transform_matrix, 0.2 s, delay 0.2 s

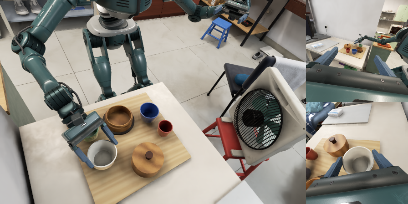R 639 -374 87, 78 28 -55, 35 -94 1, 89. L 391 333 325, 31 -95 -7, -95 -31 -10, 110. Base. Camera 858 -447 639, -45 46 -77, 53 83 19
right matrix: 0.514 0.346 0.785 0.639 0.196 -0.938 0.285 -0.374 0.835 0.008 -0.550 0.087; gripper: 0.089
left matrix: -0.074 -0.947 0.313 0.391 -0.098 -0.306 -0.947 0.333 0.992 -0.100 -0.070 0.325; gripper: 0.110
base: 0.000 0.000 0.000

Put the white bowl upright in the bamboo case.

right matrix: 0.514 0.347 0.785 0.596 0.196 -0.938 0.286 -0.333 0.835 0.007 -0.550 0.138; gripper: 0.085
left matrix: -0.074 -0.947 0.313 0.390 -0.098 -0.306 -0.947 0.333 0.992 -0.101 -0.070 0.325
